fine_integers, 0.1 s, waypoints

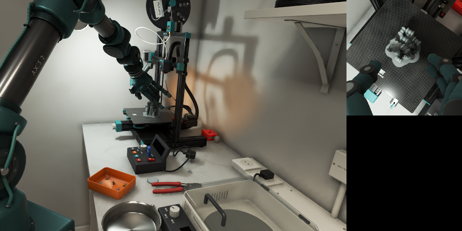R 768 34 210, 59 -8 -80, -12 -99 0, 75, tips 0 -47 144, 35 103 129, 12 45 147, -12 45 147, -35 100 131. Camera -227 -487 493, 89 35 -30, 39 -92 9
76849,3446,20972,29385,-1810,9697,7458,0,-4749,14419,3454,10299,12874,1151,4528,14660,-1152,4530,14660,-3455,10028,13127

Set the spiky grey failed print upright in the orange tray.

79053,3073,18993,29245,-1811,10142,7574,0,-4794,14399,3454,10297,12869,1152,4570,14646,-1151,4570,14646,-3454,10366,12795
